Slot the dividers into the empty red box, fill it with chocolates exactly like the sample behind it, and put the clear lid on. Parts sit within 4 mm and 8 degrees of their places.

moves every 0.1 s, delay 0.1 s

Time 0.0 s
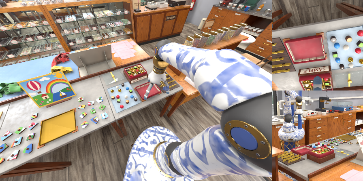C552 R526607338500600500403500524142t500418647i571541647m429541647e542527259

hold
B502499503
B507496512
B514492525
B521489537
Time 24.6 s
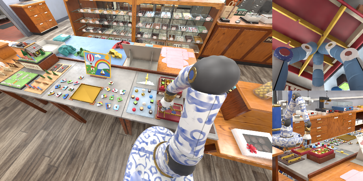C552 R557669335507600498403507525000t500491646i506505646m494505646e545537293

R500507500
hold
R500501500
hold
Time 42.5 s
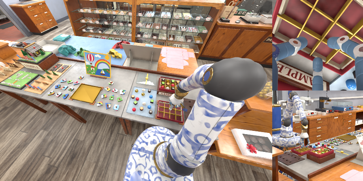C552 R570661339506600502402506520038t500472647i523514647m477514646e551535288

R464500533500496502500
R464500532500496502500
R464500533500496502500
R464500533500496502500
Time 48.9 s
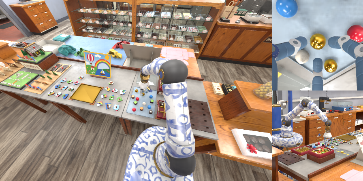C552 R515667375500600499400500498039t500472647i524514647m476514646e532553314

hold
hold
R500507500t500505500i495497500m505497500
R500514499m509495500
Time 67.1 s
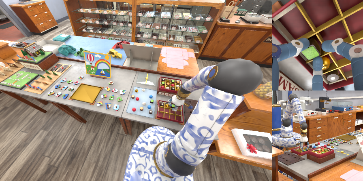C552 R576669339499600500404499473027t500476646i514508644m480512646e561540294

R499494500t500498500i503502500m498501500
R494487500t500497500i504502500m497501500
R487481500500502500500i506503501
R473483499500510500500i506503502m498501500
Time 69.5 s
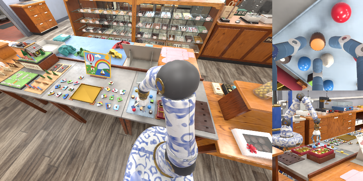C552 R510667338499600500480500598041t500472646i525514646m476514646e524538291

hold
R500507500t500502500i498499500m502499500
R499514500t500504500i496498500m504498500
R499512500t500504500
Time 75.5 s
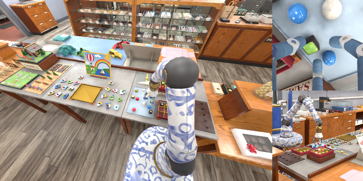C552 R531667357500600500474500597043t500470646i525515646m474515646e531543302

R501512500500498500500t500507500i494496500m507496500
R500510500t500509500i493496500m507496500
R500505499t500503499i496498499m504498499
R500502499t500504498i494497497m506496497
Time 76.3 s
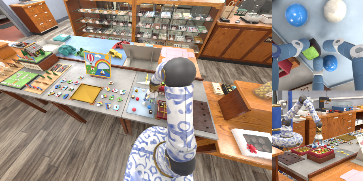C552 R531671357500600500472500596026t500477646i515509644m481512646e531545304

R500498500
R500489500
R502479497
R512474487
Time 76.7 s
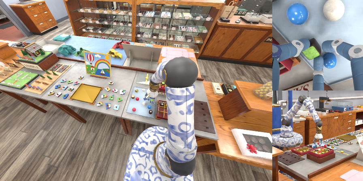C552 R531668357500600500472500596025t500477646i514508644m482513646e531544303

R523476477m503494498
R529485470
R531496468499499500500
R528504471
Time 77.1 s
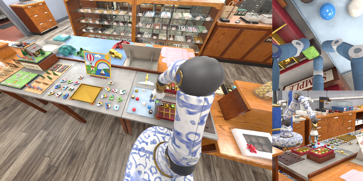C552 R541659346499600500472499596025t500477646i514508644m481512646e536537292

R523509477
R514514485
R506515493
R502510498m503493498
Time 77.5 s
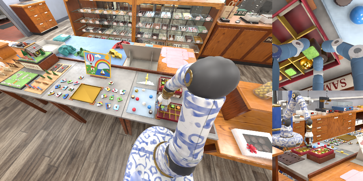C552 R549664337499600500472500596025t500477646i514508644m481512646e541535289

hold
hold
hold
R500501500t500504499m503495499
R499502500500499500500t500501500m501498500
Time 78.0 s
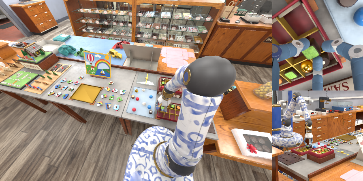C552 R550666337499600499472500596025t500477646i514508644m480511646e541536291

Rt500499500m500501500
Ri501501500m499501499
R500497500t500498499i502501500m498501499
R499494501t500498499i503502500
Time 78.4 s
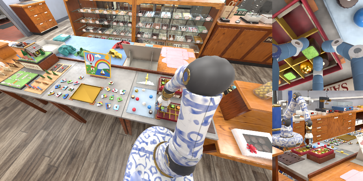C552 R549666337500600499471500596027t500475647i514508644m480513647e541536292

R492490505t500497500i504502500m497501500
R482486510i506503501
R470489516i506504502e484500499
R460495521i506503502
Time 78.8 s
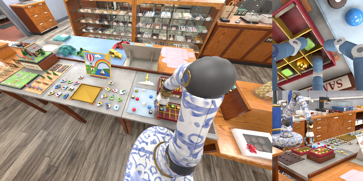C552 R545662339500600500471500596034t500473646i518511644m477514646e539535289

R454499524
R453500525
R453499525t500499500
R453499525
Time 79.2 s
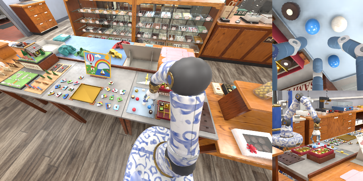C552 R526661349500600499471501596039t500472646i524513646m476514646e530539294

R453500525501501500500
R453501525m499500500
R456503523
R462506521
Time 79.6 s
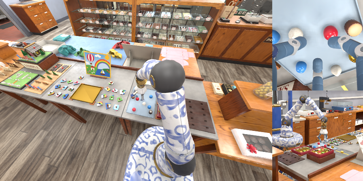C552 R505661360501600499472501596040t500471646i524514646m476514646e520545300

R472512515
R482516509
R492510505
R498503502
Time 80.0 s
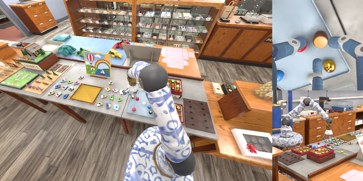C552 R492666367500600499472501596040t500471646i524514646m475514646e513553306

hold
R501500499
R501501500t500502500i499499500m502499500
R500507500t500507500i497498500m504498500
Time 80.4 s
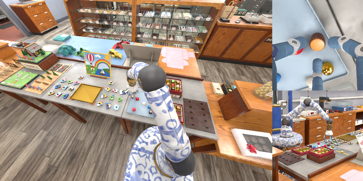C552 R491667367500600499472501596040t500471646i524514646m475514646e513554307

R500513500t500504500
R500511500t500504500i497498500m504498500
R500505500t500504500i496498500m504498500
hold
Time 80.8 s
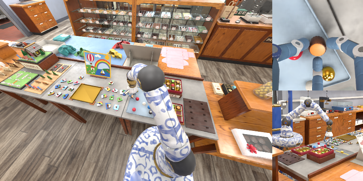C552 R491671367500600499472501596032t500477646i521512646m479512646e512555308

Rt500499500i500501500m501500500
Rt500502499i496498498m504497498
Rt500505498i494497497m506496497
hold
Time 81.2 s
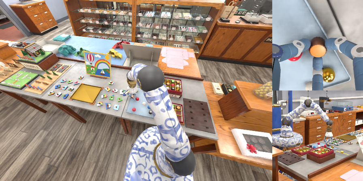C552 R491671368500600500472500596028t500478646i519511646m481511646e512556309

R501498500m506497498
R501489499
R503479498i495497498
R514474493
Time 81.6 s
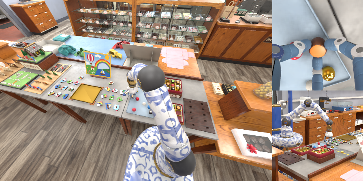C552 R492670367500600500472500596025t500480646i518511645m482510646e512555308

R528475487500499500500
R538484482500498500500e519479482
R543494479499497500500e519482485
R545499478499496500500
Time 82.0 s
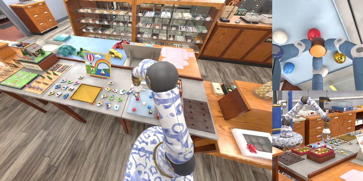C552 R502660363500600500470499596025t500480646i518510645m482510646e519546301

R546500478500496500500
R546500478500496500500
R546500478499495499500
R546500479499495499500
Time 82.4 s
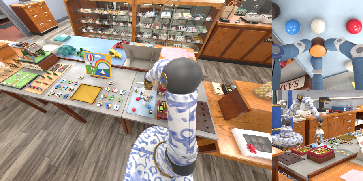C552 R522660353499600501465499593025t500480646i518510645m482510646e530539295

R545499479499496499500
R545499478500496500500
R545500478500497500500
R544501480499498499500
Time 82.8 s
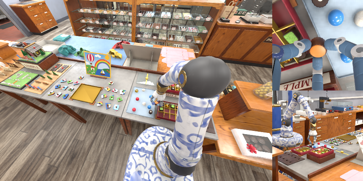C552 R543660343499600500458499591025t500480646i518510645m482510646e539535289

R540503481499498499500
R532509485
R524515489
R513519494
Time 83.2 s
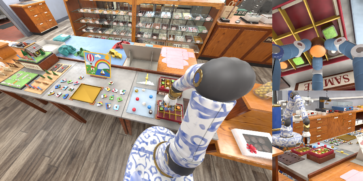C552 R560662335499600500455499590025t500480646i518510645m482510646e546534287

R504517498
R500510500
hold
hold
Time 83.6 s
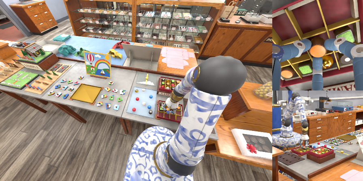C552 R564669333499600500455500590025t500480646i518510645m482510646e548537292

hold
R500501500t500502499i498498499m503499499
R500502500t500499500i499500500m501500500
Ri501501500m499500500
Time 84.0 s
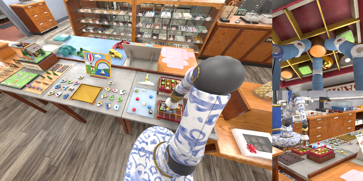C552 R564669334500600500455500590026t500480646i518510645m482510646e548537293

Rt500499500i501501500m498501500
R500497500t500498500i502501500m498501500
R500494500t500497500i503501500m498502500
R496487502t500494500i504503500m495503500
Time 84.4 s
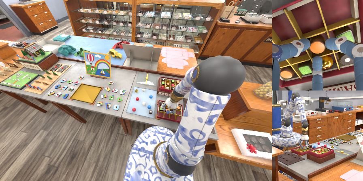C552 R564668334500600500456500590030t500477646i520512646m480511646e548537292

R489481505
R476484511t500496500i503502500
R465490517i502501501
R458495520
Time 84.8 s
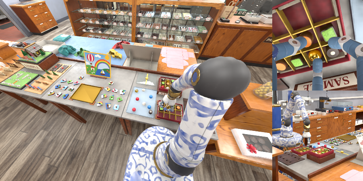C552 R556662337500600500456500590040t500472646i524514646m476514646e545535288

R456498521e479505509
R456500522
R455500522
R455500521
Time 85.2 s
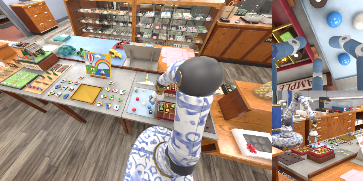C552 R537661347500600499456501590042t500471646i525515647m475514646e536537292

R455500520
R455500521
R457501521
R460503519
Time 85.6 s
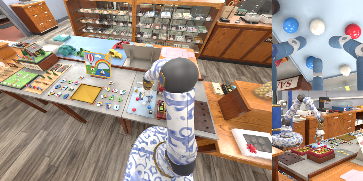C552 R516661356500600499456501590042t500471646i525515647m475514646e527541297

R465506517
R474512513
R484516507
R493510503
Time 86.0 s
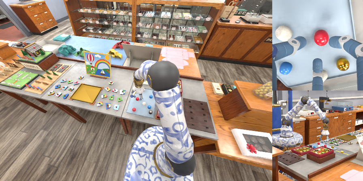C552 R503665362500600499455501590042t500471646i525515647m475514646e520547303

hold
hold
R501500500
hold
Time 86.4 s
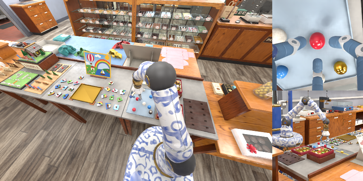C552 R502667363500600500455500590042t500471646i525515647m475514646e518549305

hold
R500510500t500505500i496497500m504498500
R500520500t500510500m508495500
R500517500t500506500i496497500m504498500
R501508499t500504500i495498500m504498500
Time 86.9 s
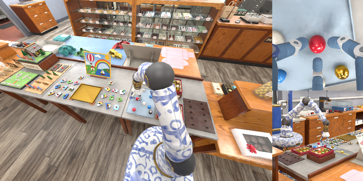C552 R502672363500600499455500590034t500476646i522513647m479512646e518551307

R501503499t500500501i495498500m501500500
Rt500501500i497499499m503498499
Rt500505498i494497497m507496497
Ri495497497
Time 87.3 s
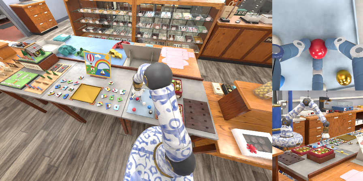C552 R502674363500600500455500590028t500479647i519511647m481511646e518552308

Rt500506497i494496497m507496497
R500497500t500506498
R501487500t500504499i497498499m505497499
R504477498
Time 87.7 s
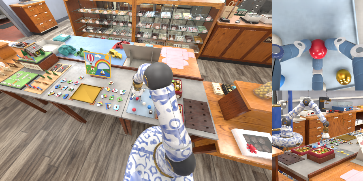C552 R502673362500600499455500590025t500480646i519511646m482510646e518552308

R518473492i496498499
R534476485500499500500
R544486481
R548496479499498500500i495497497m506497497
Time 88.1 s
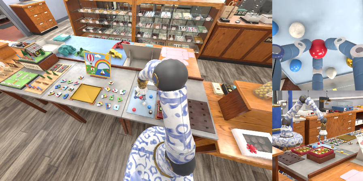C552 R512662358499600500455499589026t500480646i519511647m482510647e524544301

R550500478499497499500i495497498m505497498
R551500477t500504498m506497497e519490487
R551499477500498500500t500505498i494497498e519491487
R550499478500497500500m506496497
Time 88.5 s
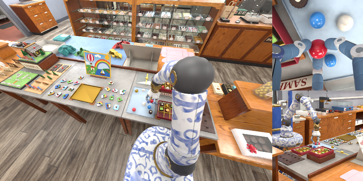C552 R535662348499600500452500588025t500480646i519511646m483510646e534538295

R550500478499497499500
R550500478499498499500
R549500479
R547501480500499500500
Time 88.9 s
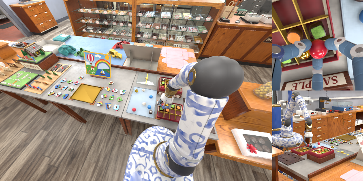C552 R557662339499600500449499586025t500480646i519511646m483510646e543535290

R540505482
R533509486
R521514491499500499500t500504498i496497498m505497497
R510516496t500503499i497497499m504498498
